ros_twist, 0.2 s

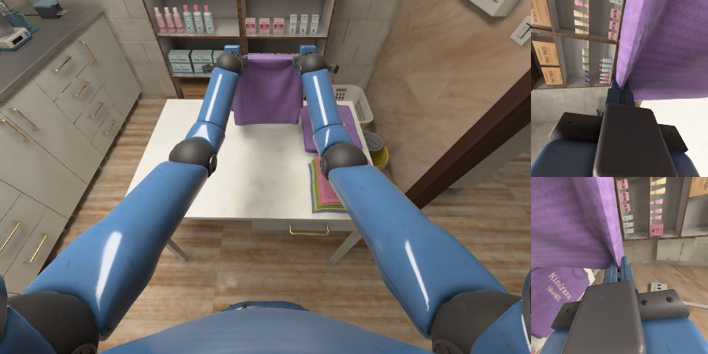R 935 -140 1196, 93 -1 -36, 36 0 93, 8. L 936 104 1197, 93 -1 -36, -36 0 -93, 6. Base. Head 0 55. Camera 103 0 1621, 57 0 -82, 0 -100 0

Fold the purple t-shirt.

right_twist: {linear: {x: 0.000, y: 0.000, z: 0.000}, angular: {x: 0.00, y: 0.00, z: 0.00}}
right_gripper: {position: 0.004}
left_twist: {linear: {x: 0.000, y: 0.000, z: 0.000}, angular: {x: 0.00, y: 0.00, z: 0.00}}
left_gripper: {position: 0.005}
cmd_vel: {linear: {x: -0.151, y: 0.213}, angular: {z: 0.01}}
head: {pan: 0.00, tilt: 0.00}
